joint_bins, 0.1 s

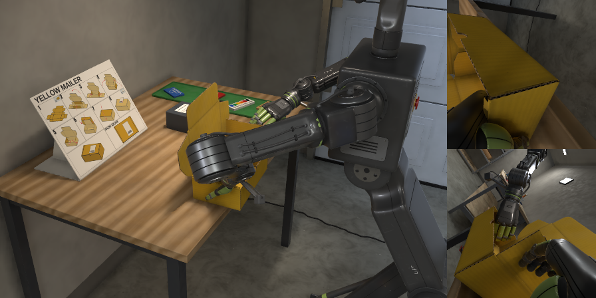R joints 27 76 -59 117 -34 22 64, 382 -187 912, 45 38 -81, 5 89 45, 73, tips 15 3 125, 21 89 126, 3 92 125, -13 91 122, -27 93 108. L joints 77 42 -123 117 3 -40 20, 434 109 825, 66 19 -73, -6 98 20, 4, tips 13 -47 123, 20 -67 124, 4 -66 123, -12 -64 121, -28 -68 109. Torso joints 463. Base. Camera -104 1194 1655, 36 -80 -48, -91 -42 1

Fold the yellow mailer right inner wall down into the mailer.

143 123 116 130 104 124 142 194 128 128 128 128 129 128 128 127 128 128 128 128 128 128 128 128 128 128 128 128 128 128 0 128 128 128 128 128 128 128 128 128 128 128 128 128 128 128 128 128 128 128
